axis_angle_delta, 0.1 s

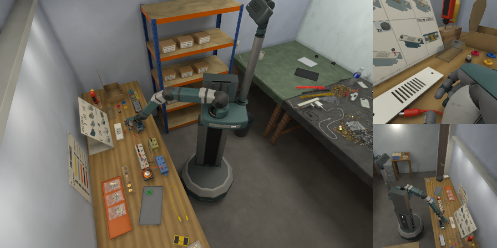R -13 -743 35, 40 -39 -83, -71 -71 0, 14, tips 18 27 106, 17 68 108, 6 43 74. Base. Camera 1029 -130 1311, -66 -6 -75, -9 100 0

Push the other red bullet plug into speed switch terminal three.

position: -0.1 0.0 0.0; rotation: 0.18 0.65 0.73 0.1; gripper: 1.3; thumb: 0.0 0.0 0.0; index: 0.0 0.0 0.0; middle: 0.0 0.0 0.0
base: 0.0 0.0 0.0
